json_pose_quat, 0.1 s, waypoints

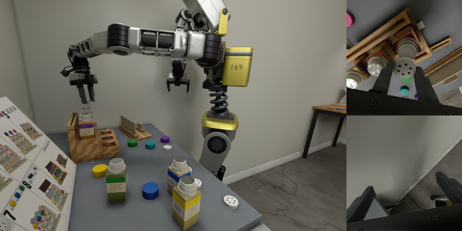R 254 -164 252, 12 -64 -76, -98 -19 0, 110. L 571 255 214, -15 0 -99, 0 -100 0, 37. Base. Camera -21 835 344, 28 -93 -25, -95 -30 4
{"right": {"position": [0.254, -0.164, 0.252], "rotation": [0.221, 0.725, -0.595, 0.267], "gripper": 0.110}, "left": {"position": [0.571, 0.255, 0.214], "rotation": [0.002, 0.997, -0.001, -0.073], "gripper": 0.037}, "base": [0.000, 0.000, 0.000]}

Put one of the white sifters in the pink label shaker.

{"right": {"position": [0.254, -0.165, 0.252], "rotation": [0.221, 0.725, -0.595, 0.266]}, "left": {"position": [0.589, 0.257, 0.209], "rotation": [-0.002, 0.997, 0.000, -0.071], "gripper": 0.027}}
